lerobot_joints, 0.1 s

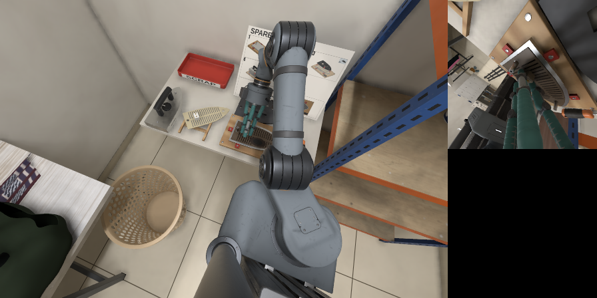R joints -41 21 56 90 -12 84 -103, 392 240 51, -61 0 -79, 79 0 -61, 26. Torso joints 798. Base. Camera -5 190 758, 37 14 -92, 36 -93 0
{"j1.pos": -40.8, "j2.pos": 21.4, "j3.pos": 56.0, "j4.pos": 89.7, "j5.pos": -12.1, "j6.pos": 84.1, "j7.pos": -102.8, "grip.pos": 20, "t1.pos": 798.4, "forward.pos": 0.0, "left.pos": 0.0, "turn_left.pos": 0.0}

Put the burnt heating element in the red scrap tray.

{"j1.pos": -40.6, "j2.pos": 21.0, "j3.pos": 54.7, "j4.pos": 90.0, "j5.pos": -12.6, "j6.pos": 85.6, "j7.pos": -103.0, "grip.pos": 11, "t1.pos": 798.5, "forward.pos": 0.1, "left.pos": -0.1, "turn_left.pos": 0.0}
